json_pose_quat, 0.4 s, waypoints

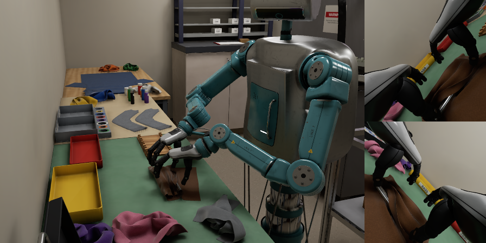R 482 -56 49, 32 9 -94, 91 26 33, 76, tips 15 2 124, 21 93 126, 4 92 125. L 483 60 50, 32 -9 -94, -90 27 -33, 75, tips 15 -2 125, 21 -93 126, 4 -93 125. Base. Camera 749 1102 589, -27 -91 -31, -96 28 0
{"right": {"position": [0.482, -0.056, 0.049], "rotation": [0.103, 0.595, 0.786, 0.135], "gripper": 0.076, "thumb": [0.015, 0.002, 0.124], "index": [0.021, 0.093, 0.126], "middle": [0.004, 0.092, 0.125]}, "left": {"position": [0.483, 0.060, 0.050], "rotation": [0.102, -0.590, 0.789, -0.135], "gripper": 0.075, "thumb": [0.015, -0.002, 0.125], "index": [0.021, -0.093, 0.126], "middle": [0.004, -0.093, 0.125]}, "base": [0.000, 0.000, 0.000]}

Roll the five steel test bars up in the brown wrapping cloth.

{"right": {"position": [0.474, -0.053, 0.056], "rotation": [0.090, 0.574, 0.804, 0.126], "gripper": 0.062, "thumb": [0.015, 0.009, 0.124], "index": [0.021, 0.086, 0.126], "middle": [0.004, 0.084, 0.125]}, "left": {"position": [0.475, 0.058, 0.056], "rotation": [0.089, -0.567, 0.809, -0.125], "gripper": 0.062, "thumb": [0.015, -0.008, 0.125], "index": [0.021, -0.085, 0.126], "middle": [0.004, -0.085, 0.125]}}
